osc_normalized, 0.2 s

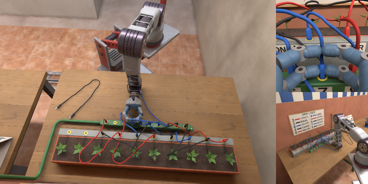R 590 -517 69, 64 -76 0, -76 -64 0, 0, tips 18 -7 130, 18 7 131, -18 11 132, -18 -11 131. Base. Camera 810 -716 939, -33 36 -87, 72 69 1

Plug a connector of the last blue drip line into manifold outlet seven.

[0.000, 0.000, 0.000, 0.000, 0.000, 0.000, 1.00, 0.001, -0.094, 0.060, 0.000, 0.131, 0.101, 0.000, 0.132, 0.100, 0.000, -0.131, 0.104, 0.000, 0.000, 0.000]
